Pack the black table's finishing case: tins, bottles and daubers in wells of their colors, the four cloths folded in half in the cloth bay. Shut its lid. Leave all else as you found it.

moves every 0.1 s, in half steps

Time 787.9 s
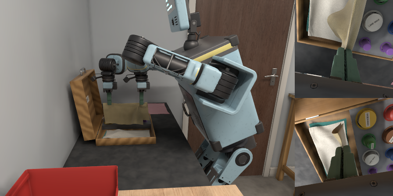C516 R451589524500600500492500600002e481540596 L494588529500600500492500600002e493512455

L500500502e481550489
Le481562489
L500502500e482566491
L502496502e486564491
Le488570495
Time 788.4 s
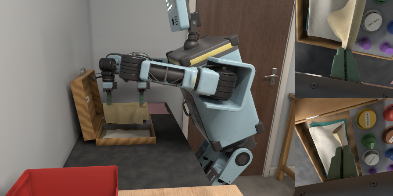C516 R451588524500600500492500600002e481539596 L494588529500600500492500600002e489527452

Le492568498
R500498498 L500500498e496554498
R501498490 L500500492502500500500e498522492
R501502480 L503502482e497498480
R502502470 L504500470
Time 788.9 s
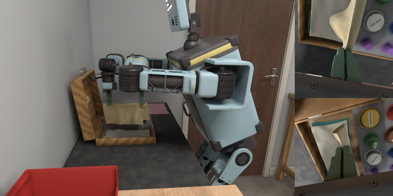C516 R451589521500600500492500600002e480540594 L494588526500600500492499600002e487537450

R502502462 L504500462500500498500
R503500456 L505500454
R503500450 L505502450
R503500448 L505502450
R503500450e490492457 L505500450
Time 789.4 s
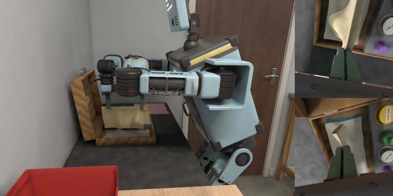C516 R452589508500600500492500600002e477540583 L495588513500600501492499600002e487538438

R503502450 L505500450
R503502450 L505502450
R503508452 L505510452
R502516458500498502500 L504518458
R502526472 L504526472
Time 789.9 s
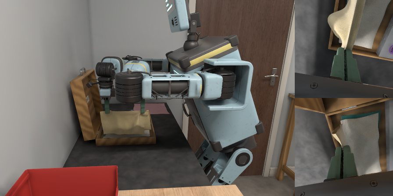C516 R454592496500600500491500600002e475540571 L496591501500600501492499600002e488540425

R501532486 L503530486e503510486
R498532496498500500500 L502530496
R498526500 L500526500
R500520504 L500520502
R500518506 L502518506
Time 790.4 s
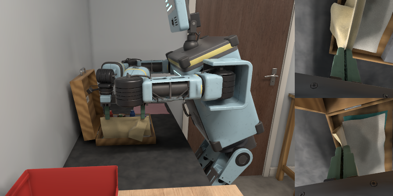C516 R454598495500600500491500600002e475544570 L496598500500600500492500600002e488543423

R497518510 L501518512
R497518516 L499520516498498498500
R497518520498500500500 L499520520496500498500
R499520522496500500500 L499518522496500500500
R499520524 L499518522
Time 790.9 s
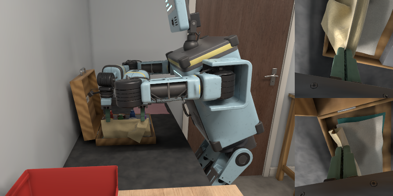C516 R453604500500600498492502600002e476547575 L496603505501600498492502600002e487546429

R497518524496500502500 L499518522498500500500
R497518522 L499518524496500500500
R499518524496500500500 L499518524
R499520524 L501520524498500500500
R497520522496500500500 L501520522496500500500
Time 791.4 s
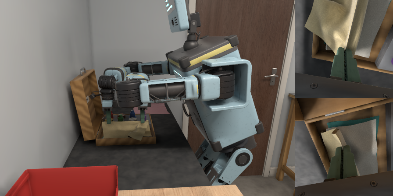C516 R453609506500600495492505600002e477550582 L496609511501600495492505600002e487549436

R497518522 L499518522
R499518524498500500500 L499518522498500500500
R499520522496500500500 L499520522496500500500
R497520522 L499520522496500500500
R497520522496498500500 L499520524496500500500
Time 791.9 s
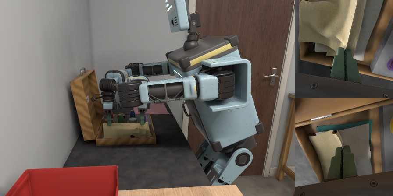C516 R452614512501600492492508599002e479553589 L495614517501600492492508599002e487552444

R499522520494498500500 L499520522496500500500e506520530
R499520520494500500500 L499520520494500500500
R499520522496500500500 L499520522
R499522522496500500500 L499522522496500500500
R497522520496500500500 L499520520496500500500
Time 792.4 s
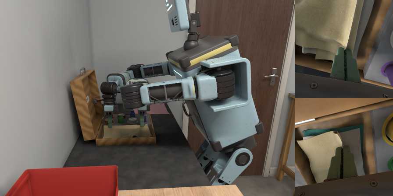C516 R452620518501599487491513599002e482556595 L494620523501599487492513599002e489556453

R497520520494500500500 L499520520494500500500
R499520520 L499520520
R499516518496500502500 L501518518496500500500
R499514516496500502500 L499514514
R499512512496500500500 L499510512498500500500
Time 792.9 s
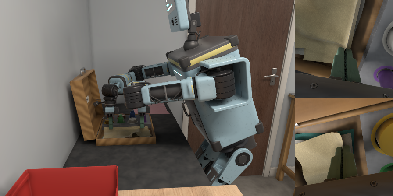C516 R451625523501599483491517598002e485559601 L494624527502599484492516598002e491558460

R498508508 L500508508
L500504504498500500500
hold
hold
R500500500500500500512 L500500500500500500512
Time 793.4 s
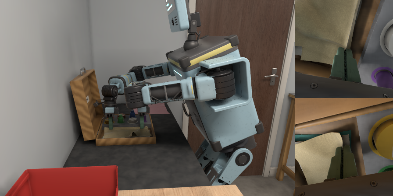C516 R451626524501598483492517598002e486559601 L494625528502598483492517598002e492559462

hold
hold
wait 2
R500498500 L500498500
R500496502 L500496502
R500492506502500500500 L500492506502500500500
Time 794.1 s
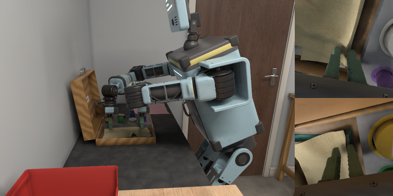C516 R451625524501598483492517598014e486559602 L494625528502598483492517598014e492558462

R500490508 L500490508504500500500
R500486508506500500500 L500486508506500500500
R500484508508500500500 L500484508508500500500
R500478506510500501500 L500478506508500500500
R500472504510500501508 L500472504508498500508
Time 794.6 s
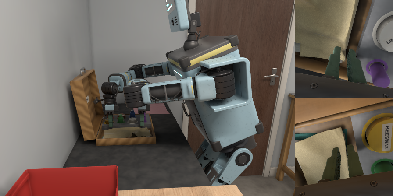C516 R451621526501599488492512599014e485556601 L494620530501599488492512599014e491557461

R500462498510500501500 L500462500512500501500e489476477
R500450492512500501513 L500450494514500501516e488474467
R501440486512500501500 L501440486512500501500e488474463
R501434482510500501508 L501436482510500501508
R501438482508500500500 L501438480
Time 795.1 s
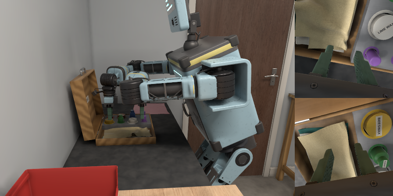C516 R451607524500600498491502600040e481549596 L494606528500600499492501600040e488551452

R501442480504500500504 L501444482502500500504
R501458486e495472488 L501458486
R501474490 L503474490
R500486494 L500486494
R500496498
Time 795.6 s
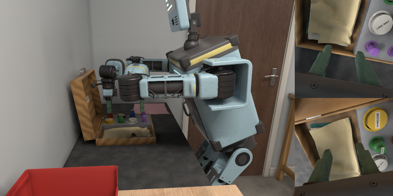C516 R451597520500600500491500600044e480543592 L495596525500600501492499600044e487546448

hold
hold
hold
L498508494500502498503
L499518488500504498509
L499528482500506500500
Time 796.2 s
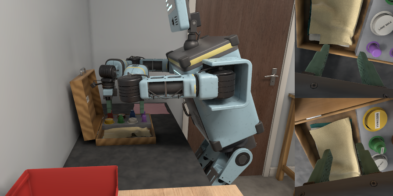C516 R451597520500600500491500600044e480543593 L494597524501600500493500600052e487547447

L499534478500506500508
L500538472500506500500
L500542470500510500509
L498546470500510500500
L500548474500510500500
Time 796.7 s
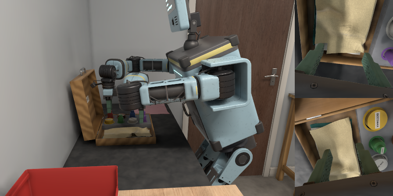C516 R451597520500600500491500600044e480543593 L494608517501600500500500600070e488553439

L499548480
L499550486500502500500e503518488
L500544494
L500536498
L500528500
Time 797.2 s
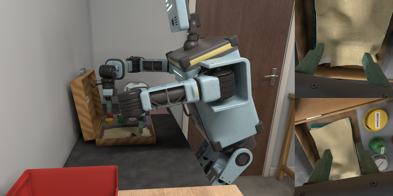C516 R451597520500600500491500600044e480543593 L494621513501600500504500600070e489558436

L498520500
L500510500
hold
hold
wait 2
L500502500
